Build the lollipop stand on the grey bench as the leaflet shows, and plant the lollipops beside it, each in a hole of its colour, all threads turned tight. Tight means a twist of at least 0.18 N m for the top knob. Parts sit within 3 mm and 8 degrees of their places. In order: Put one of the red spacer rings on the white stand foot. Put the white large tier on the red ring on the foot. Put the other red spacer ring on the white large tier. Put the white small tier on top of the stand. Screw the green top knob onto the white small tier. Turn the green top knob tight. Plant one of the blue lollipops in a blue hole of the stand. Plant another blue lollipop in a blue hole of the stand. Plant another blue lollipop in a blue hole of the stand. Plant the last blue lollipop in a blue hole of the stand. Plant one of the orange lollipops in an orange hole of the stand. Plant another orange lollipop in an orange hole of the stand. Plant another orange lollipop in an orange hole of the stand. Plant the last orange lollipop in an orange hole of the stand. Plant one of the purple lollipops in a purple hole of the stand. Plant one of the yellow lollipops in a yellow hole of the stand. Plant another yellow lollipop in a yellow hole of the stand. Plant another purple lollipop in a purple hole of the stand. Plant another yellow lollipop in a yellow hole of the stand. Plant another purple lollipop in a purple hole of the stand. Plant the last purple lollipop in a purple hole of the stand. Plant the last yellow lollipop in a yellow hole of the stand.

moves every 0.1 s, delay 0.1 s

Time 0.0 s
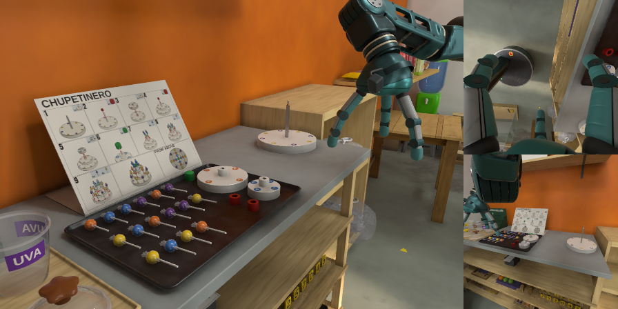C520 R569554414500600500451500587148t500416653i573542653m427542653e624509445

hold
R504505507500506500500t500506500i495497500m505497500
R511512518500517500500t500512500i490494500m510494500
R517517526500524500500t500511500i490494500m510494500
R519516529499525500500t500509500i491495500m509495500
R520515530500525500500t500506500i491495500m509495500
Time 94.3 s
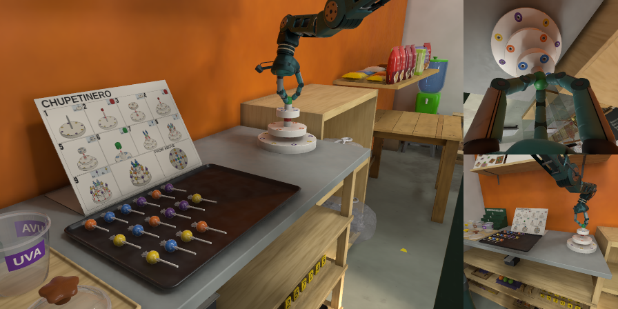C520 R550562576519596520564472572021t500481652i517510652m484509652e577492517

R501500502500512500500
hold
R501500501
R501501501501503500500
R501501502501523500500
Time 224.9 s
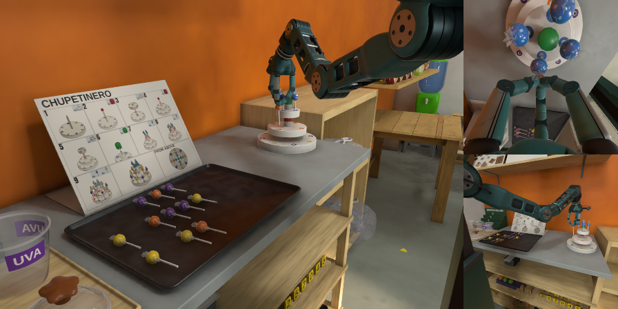C520 R541563561500600500558500418004t500488652i506503651m489506653e565536491

R501505501
R501506501
R501506501
R501505501
R500505501
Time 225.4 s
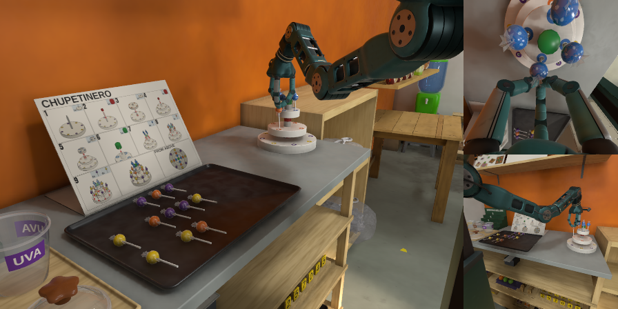C520 R541565562500600500558500418004t500488652i506503651m489506653e566537490

R500505501
R500505500
R500506500
R500506500
R500505500
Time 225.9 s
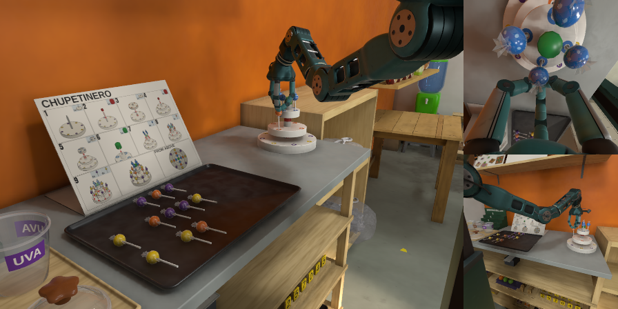C520 R541568562500600500558500418004t500488652i506503651m489506653e566538490

R500503500
hold
hold
Rt500502499i499499499m504497498
Rt500501500i499499500m502499499
Rt500499500i501500500m499500500
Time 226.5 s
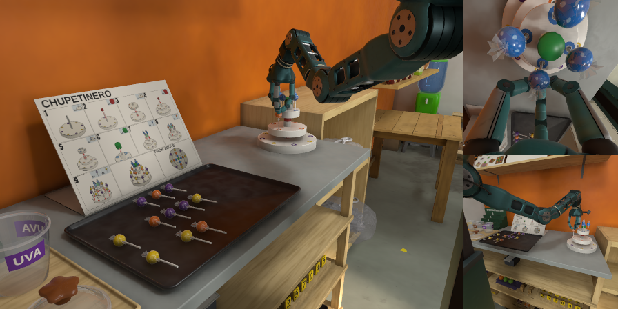C520 R541570562500600500558500418004t500488652i506503651m489506653e566539489

Rt500499500i501501500m499501500
Rt500498500i502501500m498501500
Rt500497500i503502500m498501500
Rt500494500i506503500m496503500
Ri507504501
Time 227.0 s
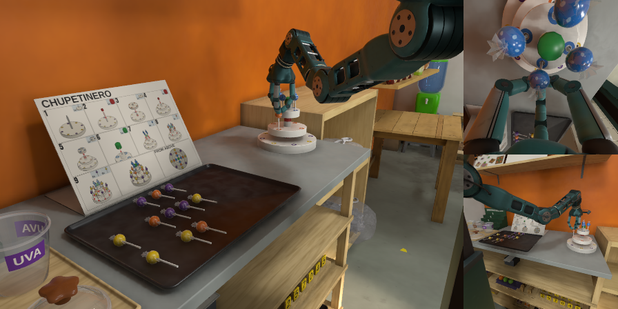C520 R541570562500600500558500418010t500485652i508505651m487508653e566539489

Rt500497500i506504501m497502499
Rm499501499
R500498500t500499500i504502500m498501499
R499488497501498500500t500496500i505503500m497502500
R496478492501494501500
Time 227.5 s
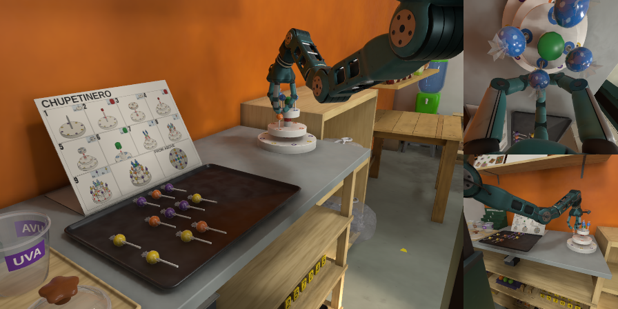C520 R541569562500600500558500418021t500481652i515509652m483510652e566539490

R487479478501488502500
R478489463501481502500
R473499454500479501500
R471505453500481501500
R472509453499483502500
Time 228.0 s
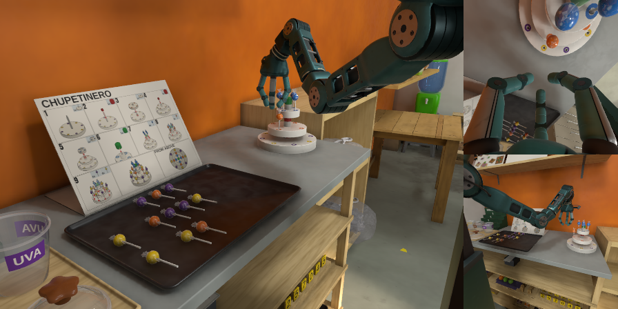C520 R532562546497600502578503438028t500477652i520511652m481511652e563545485

R474511453499484502500
R475512453499484501500
R474513452499485501500
R474513452500485501500
R475513452500485501500
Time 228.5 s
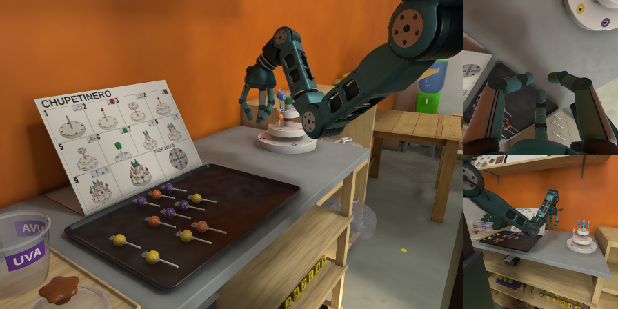C520 R518568520494600501593506463028t500477652i520511652m481511652e558558474

R476512452500485502500
R476511453499485502500
R477511453499485501500
R477510452500485501500
R477509452500485501500
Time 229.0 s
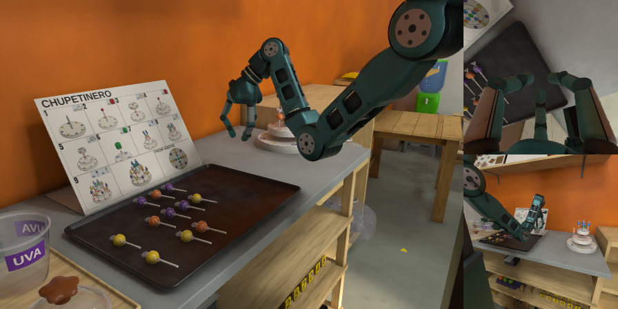C520 R505575494492600500599508491028t500477652i520511652m481511652e553568460

R477509452500485501500
R478509452500485501500
R478508451500485501500
R479507451500485500500
R480506450500484500500
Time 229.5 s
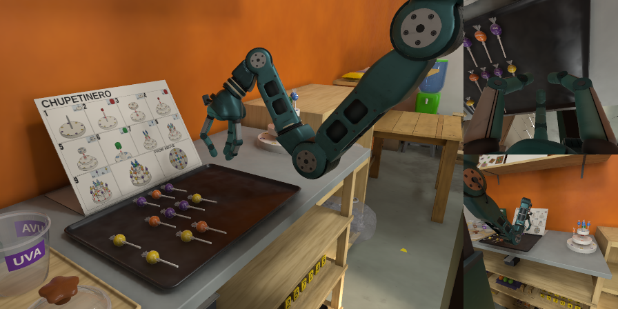C520 R492579468490600499598510519028t500477652i520511652m481511652e548573446

R481506450500484500500
R481506450500484499500
R482505449501484498500
R484505448501483498500
R485505448501483498500
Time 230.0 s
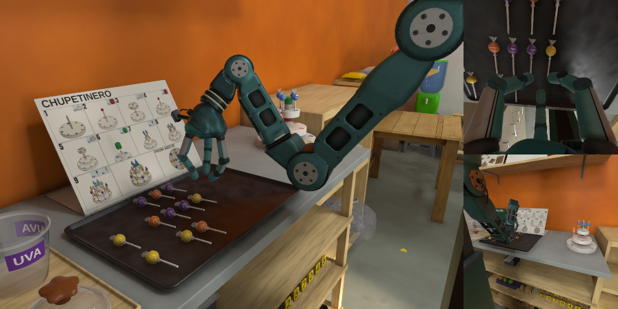C520 R482582440493600498588506548028t500477652i520511652m481511652e543575434

R485504449501484497500
R486503452501484497500
R488503457501486497500
R492502468501490498500
R495500480500493499500
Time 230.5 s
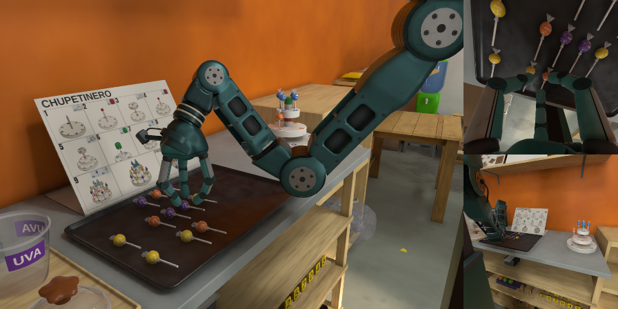C520 R475584415500600500571500571028t500477652i520511652m481511652e536573422

R498500491
R499500497
hold
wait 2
R499500501
R498500501 B498500500
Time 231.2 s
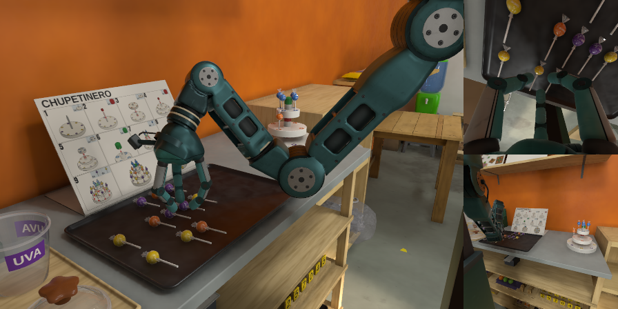C520 R474584411500600500568500574028t500477652i520511652m481511652e534572419

R496500501 B496500500
R495499501 B494500500
R494499502 B493500500
R493500503 B492500500
R491500503 B491500500
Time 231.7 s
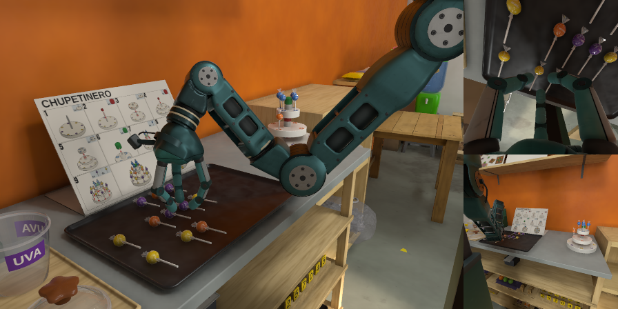C520 R474584411500600500568500574028t500477652i520511652m481511652e535571419

R489500503 B489500500
R489499504 B488500500
R489499504 B487500500
R487500504 B486500500
R485500504 B485500500
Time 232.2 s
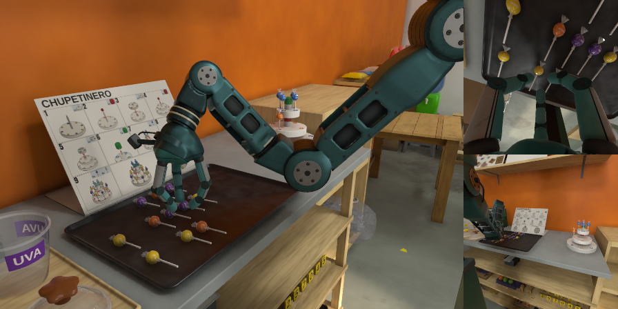C520 R474584412500600500568500574028t500477652i520511652m481511652e537568418

R485500504 B484500500
R485499505 B484500500
R485500505 B484500500
R484499505 B484500500
R484500505 B483500500
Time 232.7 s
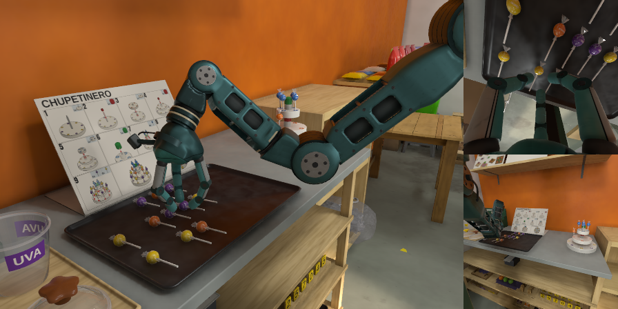C520 R474584411500600500568500574028t500477652i520511652m481511652e540563417

R484500505 B483500500
R485500504 B484500500
R485499504 B484500500
R485500505 B484500500
R486500505 B485500501
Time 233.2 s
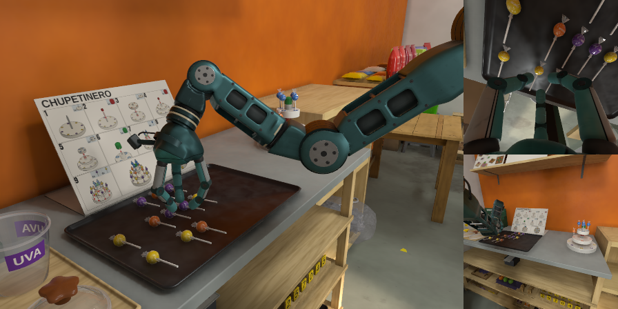C520 R474584411500600500568500574028t500477652i520511652m481511652e544557416

R487499504 B486500501
R488500503 B487500500
R489500503 B488500500
R490500503 B489500500
R491500503 B491500500
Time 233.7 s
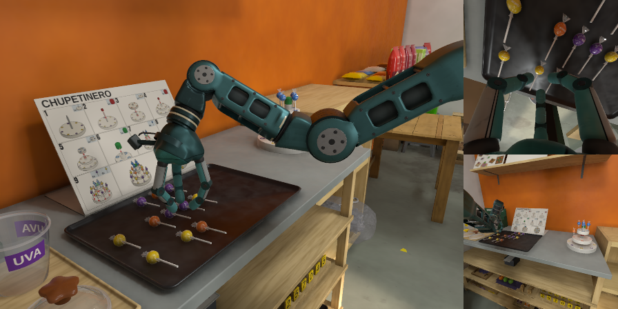C520 R474584411500600500568500574028t500477652i520511652m481511652e547551415

R492500503 B492500500
R493500502 B493500500
R495500502 B495500500
R497499501 B497500500
R498500501 B498500500
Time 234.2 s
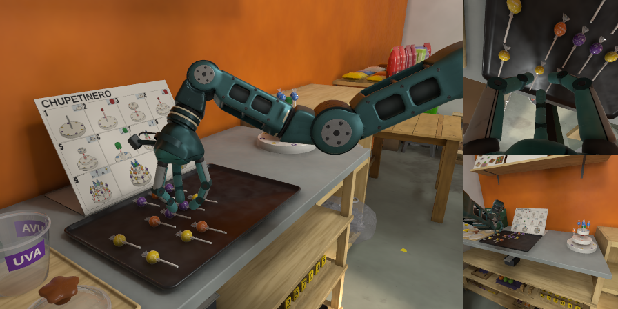C520 R474584411500600500568500574028t500477652i520511652m481511652e548547414

R499501500
B500500499
R500500499 B500500497
R500500498500499500500 B500500496
R500500497 B500500494
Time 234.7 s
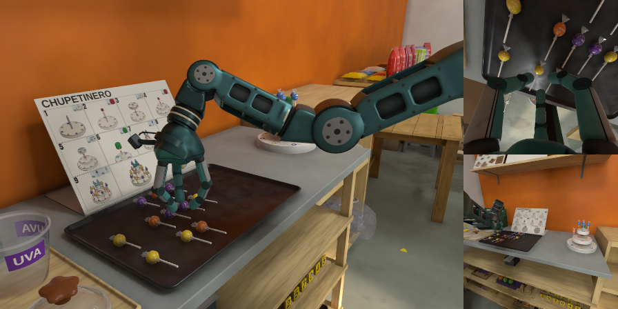C520 R474584411500600500568500574028t500477652i520511652m481511652e548546415

R500500496 B500500493
R499500495500499500500 B500500492
R499500493 B500500491
R499500491500498500500 B500500489
R499500489 B500500488
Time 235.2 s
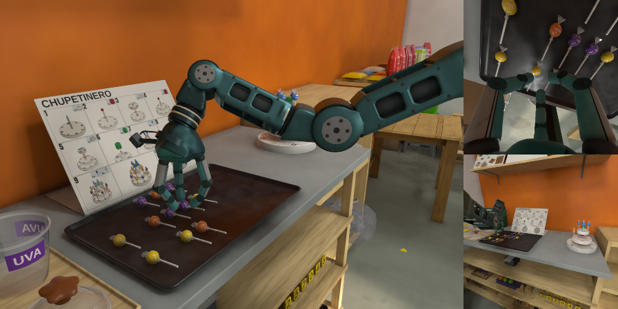C520 R474584413500600500568500573028t500477652i520511652m481511652e549546416

R499500488500498500500 B500500487
R499499487500498500500 B500500487
R499500485500497500500 B500500485
R499500484500497500500 B500500484
R499500484500497500500 B500500483
